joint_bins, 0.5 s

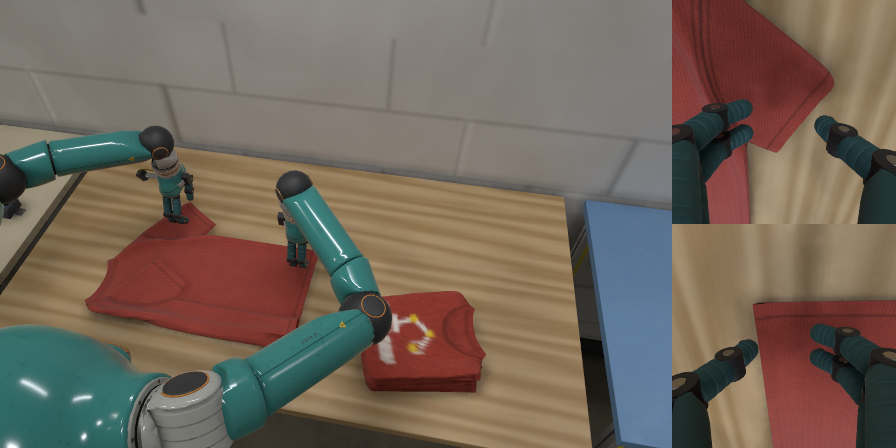R joints 79 56 -45 91 71 -95 -137, 580 -229 56, 13 1 -99, -99 -5 -13, 42, tips 0 -30 145, 12 29 147, -12 29 147. L joints 110 40 -85 67 -89 77 55, 634 94 60, 13 1 -99, 99 7 13, 51, tips 0 34 146, 12 -34 147, -12 -34 147. Torso joints 418. Base. Camera -154 -503 1049, 63 17 -76, 25 -97 -1

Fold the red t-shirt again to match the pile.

131 119 122 107 131 125 116 85 128 128 128 128 128 128 128 128 128 122 116 130 99 137 133 106 102 128 128 128 128 128 128 128 128 128 128 128 128 128
